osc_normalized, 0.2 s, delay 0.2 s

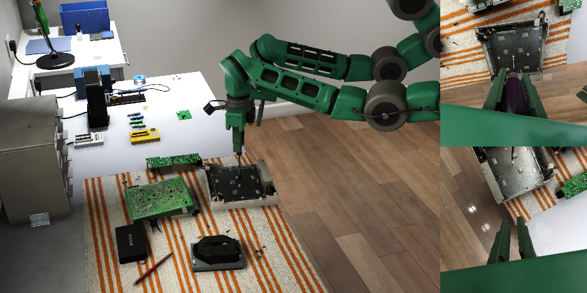R 438 -285 110, 27 38 -88, 94 -29 16, 15. L 533 -130 140, 0 0 -100, -47 -88 0, 29. Camera 870 1030 893, -20 -83 -53, -97 25 -2

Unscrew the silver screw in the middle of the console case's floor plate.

[0.000, 0.000, 0.000, 0.000, 0.000, 0.000, 0.72, -0.002, -0.004, -0.002, -0.002, -0.001, -0.045, 0.99]
